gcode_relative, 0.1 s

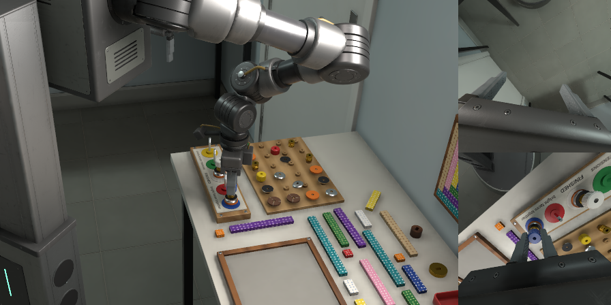R 283 -291 77, 0 0 -100, 93 37 0, 25. L 633 172 170, 0 0 -100, 0 100 0, 110. Camera -801 -832 1010, 73 37 -57, 48 -88 3

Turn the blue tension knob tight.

T1 G91 G1 X0.0 Y0.0 Z0.0 A0.0 B0.0 C-12.0 S0.0
